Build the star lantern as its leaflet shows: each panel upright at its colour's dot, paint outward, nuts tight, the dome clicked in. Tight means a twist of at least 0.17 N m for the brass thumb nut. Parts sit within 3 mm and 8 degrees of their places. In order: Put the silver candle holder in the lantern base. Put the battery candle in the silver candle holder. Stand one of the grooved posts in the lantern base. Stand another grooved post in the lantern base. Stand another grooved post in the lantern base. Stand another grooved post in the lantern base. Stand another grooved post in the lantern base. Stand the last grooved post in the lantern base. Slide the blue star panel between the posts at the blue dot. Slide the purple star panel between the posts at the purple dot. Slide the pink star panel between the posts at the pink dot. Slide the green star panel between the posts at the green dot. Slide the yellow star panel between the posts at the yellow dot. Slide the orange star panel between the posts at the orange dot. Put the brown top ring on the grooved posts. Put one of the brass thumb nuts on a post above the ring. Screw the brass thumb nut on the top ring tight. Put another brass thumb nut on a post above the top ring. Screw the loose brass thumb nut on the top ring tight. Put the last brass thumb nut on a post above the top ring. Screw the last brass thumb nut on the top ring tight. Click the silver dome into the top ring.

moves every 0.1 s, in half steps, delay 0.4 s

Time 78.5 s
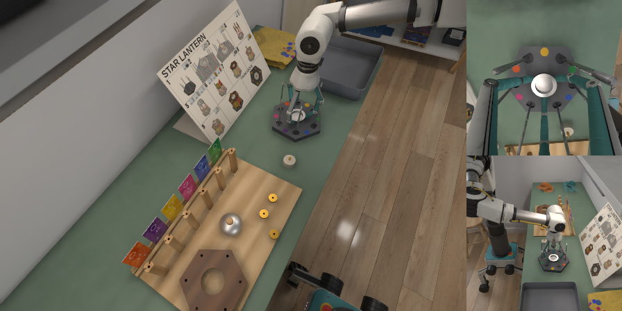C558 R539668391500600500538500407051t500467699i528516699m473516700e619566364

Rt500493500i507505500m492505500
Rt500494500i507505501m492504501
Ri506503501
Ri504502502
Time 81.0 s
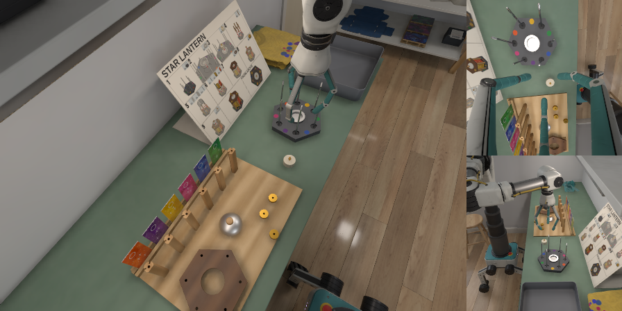C558 R532630361500600501538501407066t500461700i535520700m466520700e620560364

R501622492
R502592496
R500560498
R500530498
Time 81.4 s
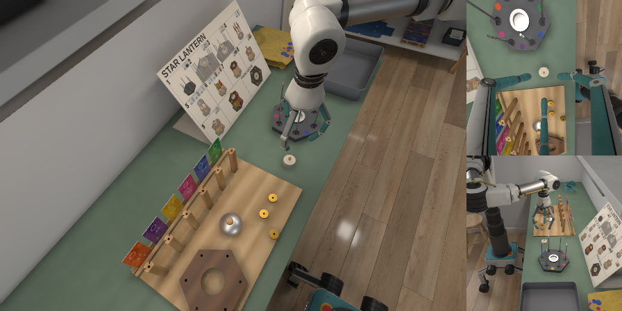C558 R529643348500600500538500407066t500461700i535520700m466520700e615562365

R500512496
hold
hold
hold
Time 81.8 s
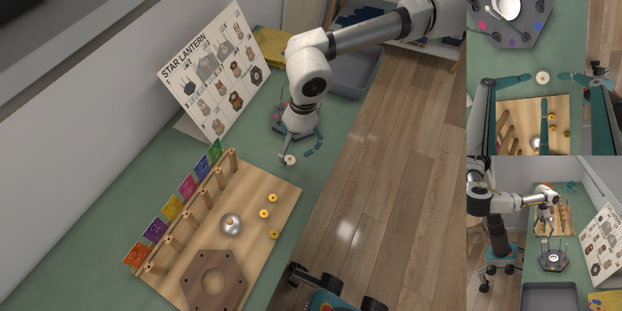C558 R529660347500600500538500407066t500461700i535520700m466520700e613567365

hold
hold
R498504498t500505500i496498500m504498500
R498514500m505497500
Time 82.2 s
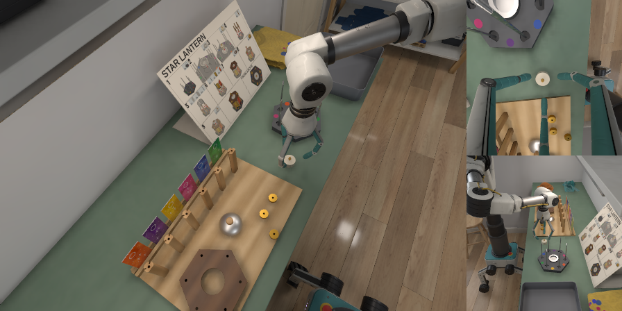C558 R529662347500600500538500407066t500461700i535520700m466520700e613568365

R498532500t500505500i495498500m505497500
R498546500t500504499i495497499m505497499
R498546500t500509498i489494497m510494497
R500536498t500499500i500500501m499500500
R500520498i503502501m496502501
hold
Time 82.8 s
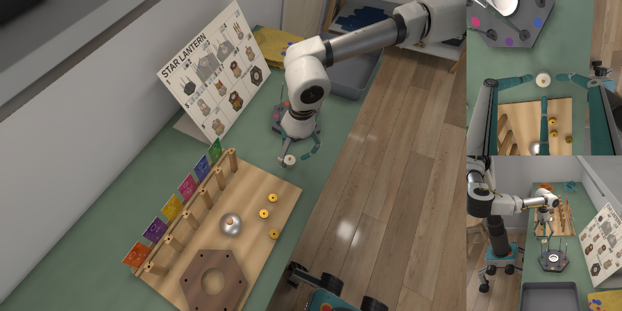C558 R528665347500600500538500407055t500466700i530517700m471517700e612568365

hold
hold
Rt500502500i498499500m502499500
Rt500505500i496498500m504498500
